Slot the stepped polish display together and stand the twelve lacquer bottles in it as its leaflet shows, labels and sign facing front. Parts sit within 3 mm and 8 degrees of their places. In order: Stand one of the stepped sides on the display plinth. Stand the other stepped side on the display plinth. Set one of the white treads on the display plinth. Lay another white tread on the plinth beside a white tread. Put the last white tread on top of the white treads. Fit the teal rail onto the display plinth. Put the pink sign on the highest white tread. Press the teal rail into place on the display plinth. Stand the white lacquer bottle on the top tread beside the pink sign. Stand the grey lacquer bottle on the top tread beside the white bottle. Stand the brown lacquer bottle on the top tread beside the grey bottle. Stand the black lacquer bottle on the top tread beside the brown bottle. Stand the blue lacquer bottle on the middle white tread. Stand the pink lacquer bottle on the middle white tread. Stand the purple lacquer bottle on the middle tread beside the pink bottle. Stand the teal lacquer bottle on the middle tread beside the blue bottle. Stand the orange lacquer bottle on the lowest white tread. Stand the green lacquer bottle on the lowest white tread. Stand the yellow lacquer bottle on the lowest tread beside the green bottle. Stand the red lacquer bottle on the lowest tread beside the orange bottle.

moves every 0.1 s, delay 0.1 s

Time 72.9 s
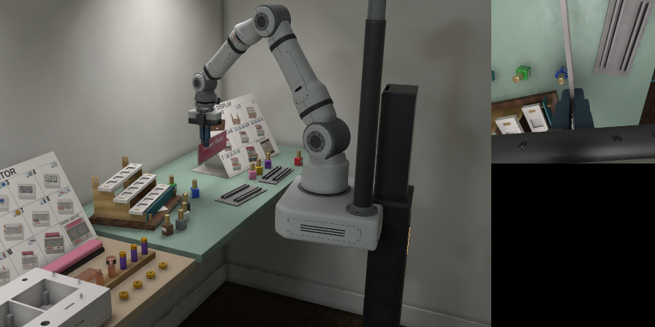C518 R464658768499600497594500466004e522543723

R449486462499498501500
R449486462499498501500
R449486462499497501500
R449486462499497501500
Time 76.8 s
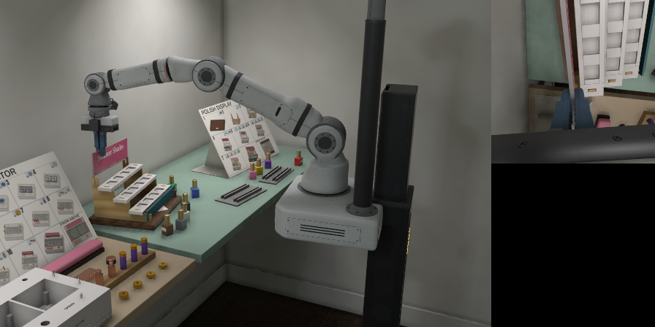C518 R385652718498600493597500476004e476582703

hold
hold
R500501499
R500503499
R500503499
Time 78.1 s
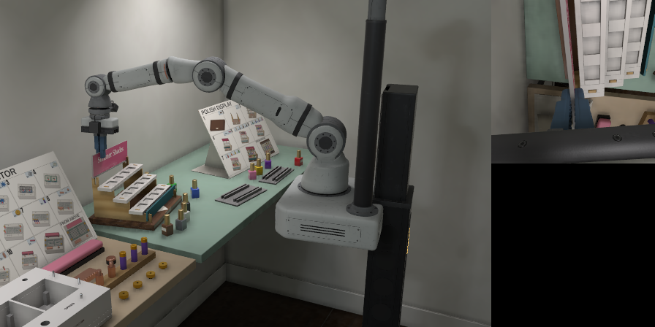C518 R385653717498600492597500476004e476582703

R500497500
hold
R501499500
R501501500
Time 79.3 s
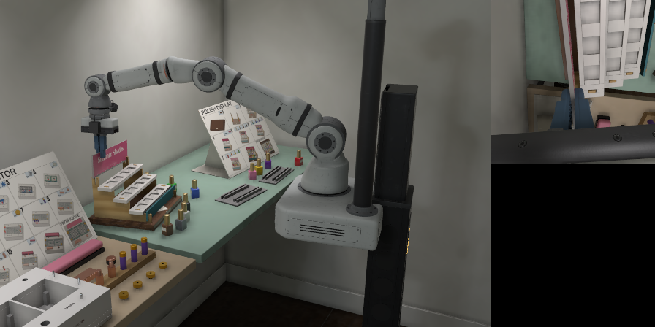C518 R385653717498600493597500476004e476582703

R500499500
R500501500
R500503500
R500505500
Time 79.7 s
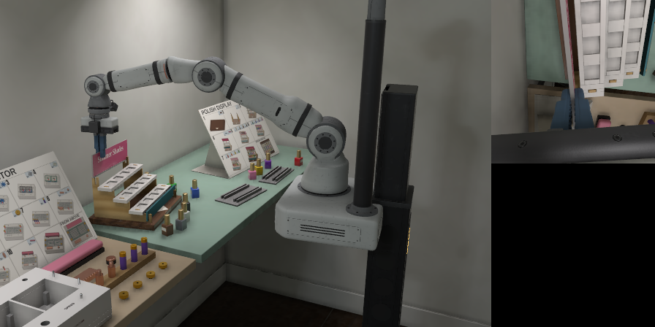C518 R385653717498600493597500476004e476582703

hold
hold
hold
R501501501
R501503502
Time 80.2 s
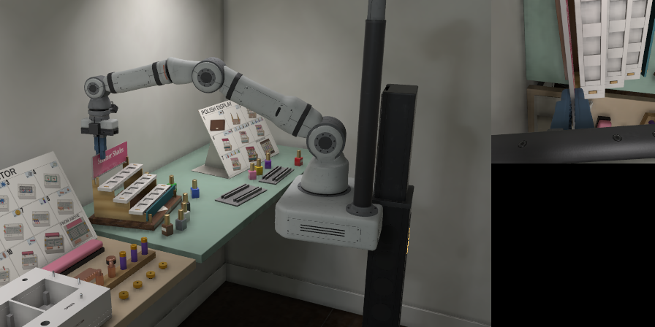C518 R385654717498600493597500476004e476582703

R501503502
R501502502
hold
hold
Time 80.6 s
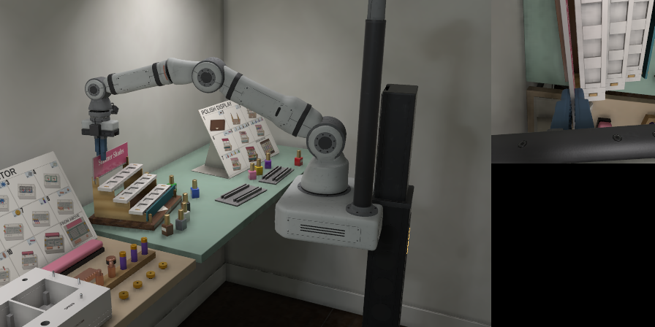C518 R385656718498600493597500476004e476582703

R500502500
R500504500
R500504500
hold
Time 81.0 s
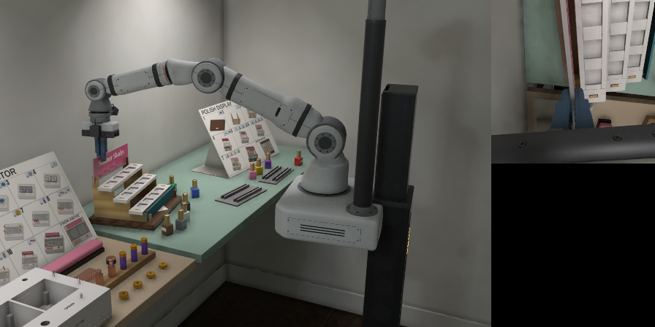C518 R385657718498600493597500476004e476583703

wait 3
R501499499
R501501499
R500503499
R500505499501499499500
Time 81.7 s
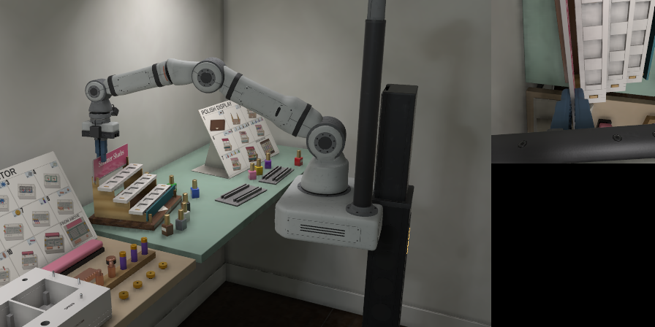C518 R385657718498600493597501476004e476582703

R500506498502499499500
R500506497503500499500
R500506498502500500500
R500504499501500500500
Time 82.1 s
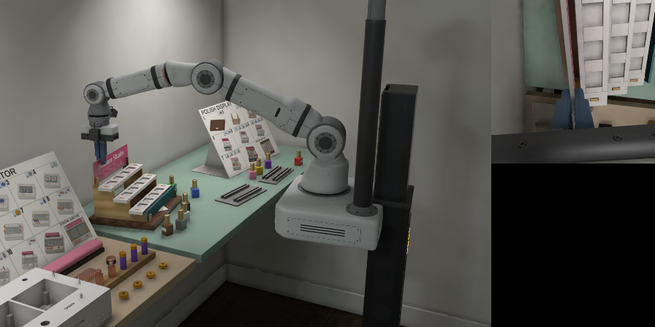C518 R385659718499600498597500476004e475583702

hold
hold
hold
R500501500499500500520
hold
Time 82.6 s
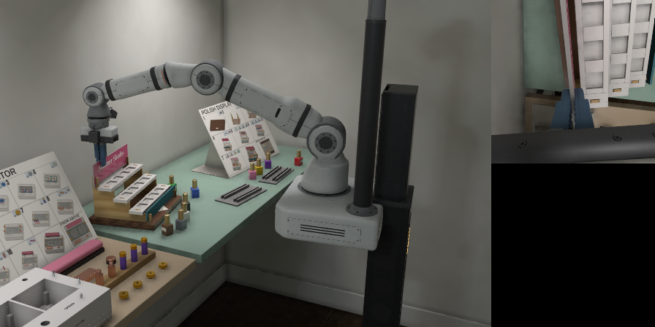C518 R385660717499600499597500476004e475584701

hold
hold
hold
hold
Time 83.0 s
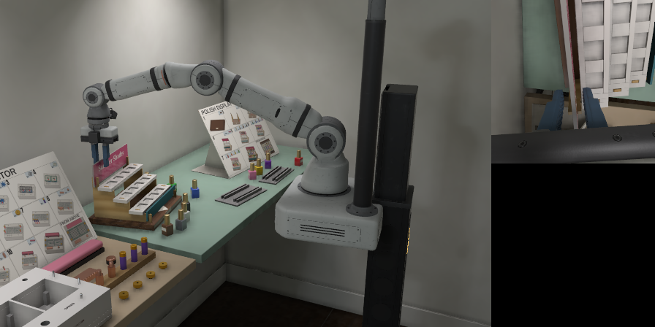C518 R385660717499600499597500476024e475584701

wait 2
R501492500
R501484499
R504476497
R509476493
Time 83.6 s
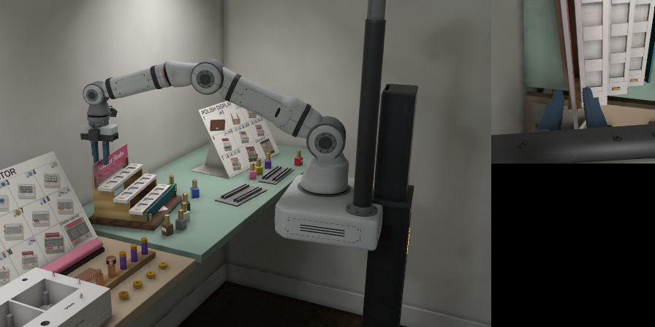C518 R385657717499600499597500476024e476583701

R522486485
R535500476
R546513469
R550521466501500500500
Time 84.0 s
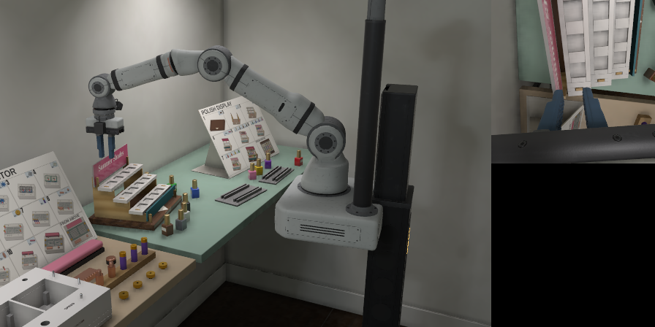C518 R393652712499600499597500476024e482570698

R550528466501500499500
R549533467
R545538469
R542542472
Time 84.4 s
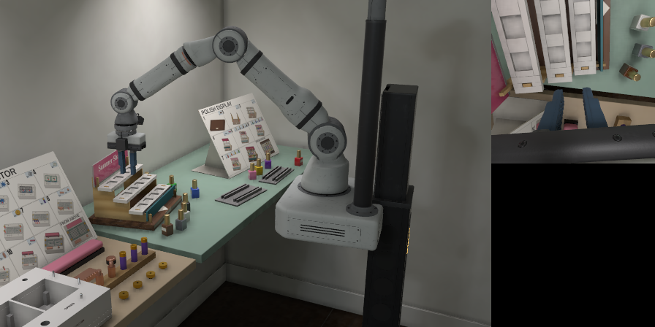C518 R412663698499600500597501477024e492557691

R534548477
R526552483501500500500
R515549491
R506541496
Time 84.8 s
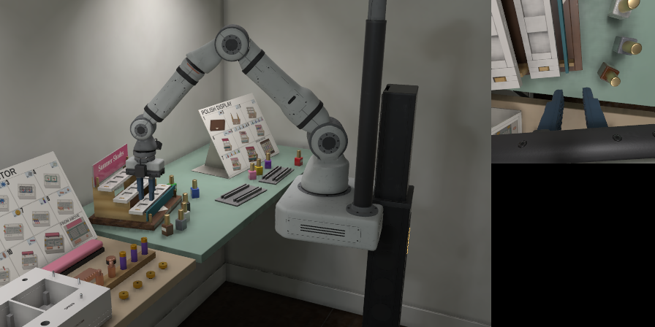C518 R426681689499600500597501477024e492557687

R501530499
R500520500
R500510500
R500503500
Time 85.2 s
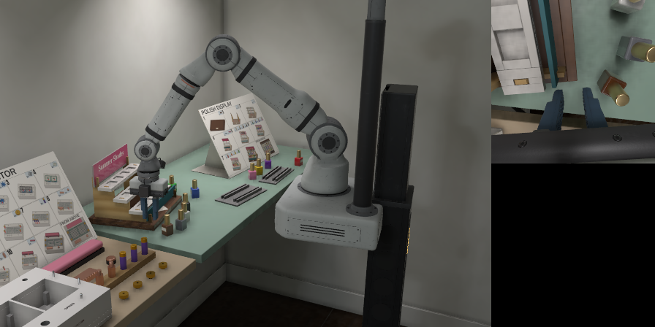C518 R428695687500600500597500477024e486563686

hold
hold
R501499502
R501500503
R501500503
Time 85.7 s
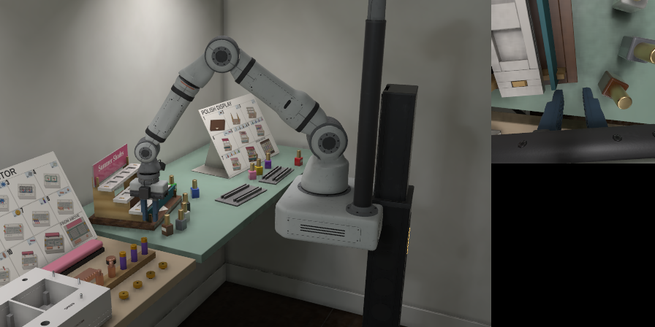C518 R428696688499600500597501477024e486564686

R501500502
R501499502
hold
R500500501
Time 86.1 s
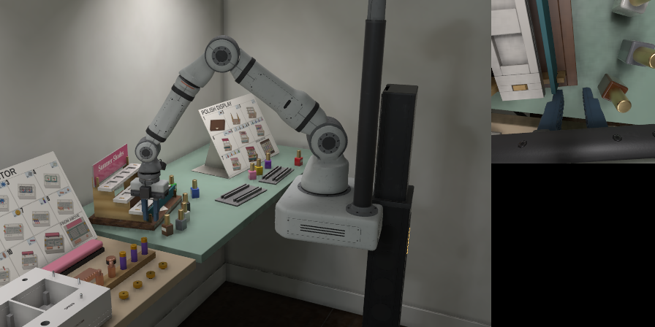C518 R428696689499600500597501477024e486564687

hold
R500500499
R499498497
R499491496
R499485497
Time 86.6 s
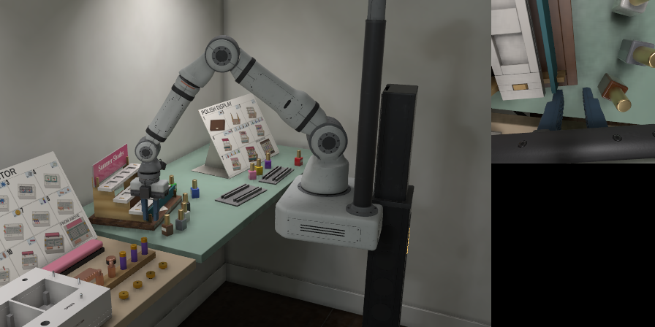C518 R428695688500600500597501477024e486564687

R500480499
R501479502
R502481507
R503485511
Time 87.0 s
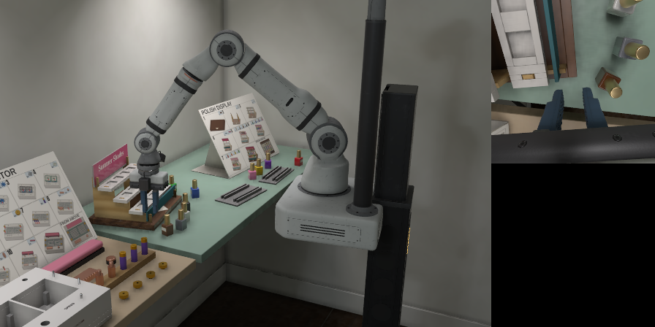C518 R428688688499600500597501477024e489560686

R503492509
hold
hold
R500500500
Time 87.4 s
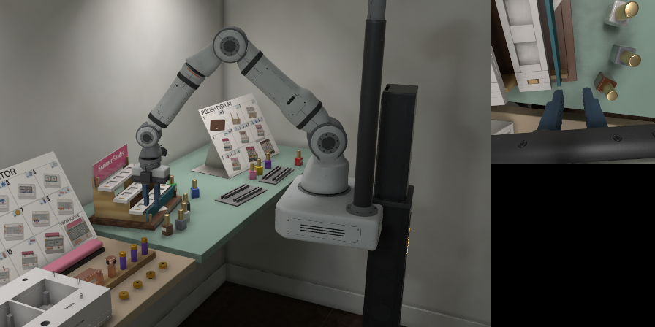C518 R429685691499600500597501477024e492557688

hold
R502499502500497500510
R505498504500492500500
R509497507500482500500
R513496510500468500500
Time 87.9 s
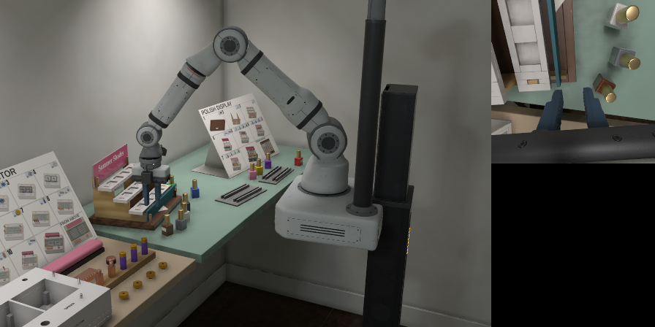C518 R429685692499600500598501481030e492557688

R515495511500457500500
R515495512500451500500
R513496511500449500500
R512497510500448499500
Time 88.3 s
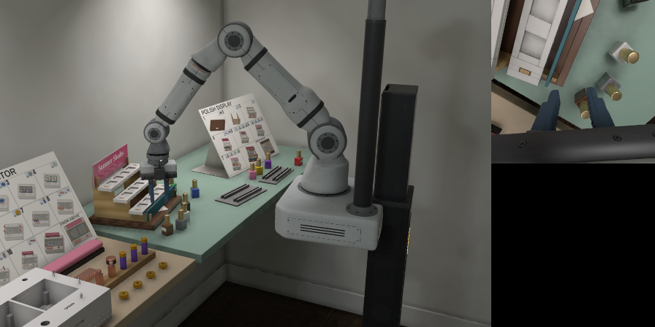C518 R435683696499600500594501534034e496553691

R512497509500449499500
R513497509500449500500
R513497509500449500500
R512497510500448500500
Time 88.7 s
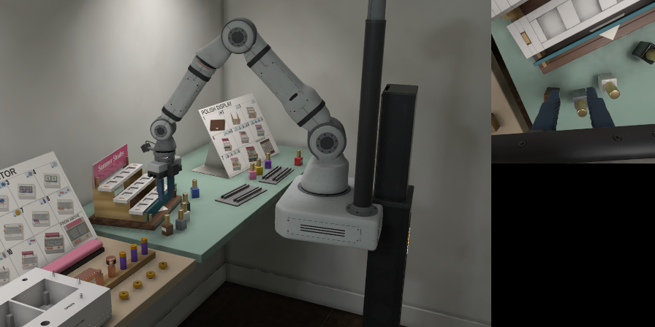C518 R440682700500600500549500587034e499551693

R512498510500449500500
R512498510500449500500
R513499510500449500500
R514500511500448500500
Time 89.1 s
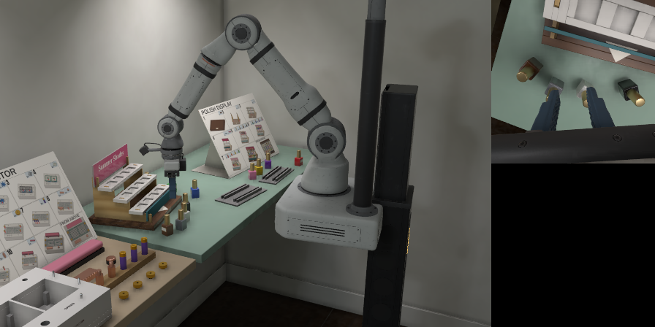C518 R445681704500600500480500598034e502549695

R515503511500452500500
R515506511500457500500
R512509509500469500500
R507513506500484500500
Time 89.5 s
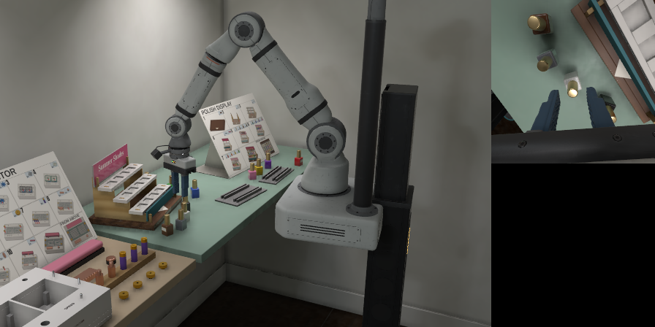C518 R450682708500600500424500565034e504547697

R503512503
R501508501
hold
hold
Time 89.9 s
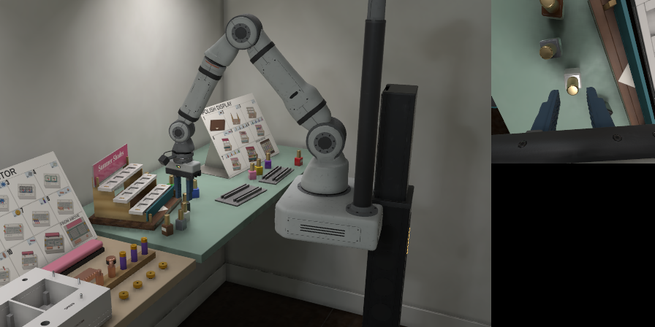C518 R452686710500600500415500553034e502549699

hold
R500492501
R500485505500499500500
R497481519500496500500
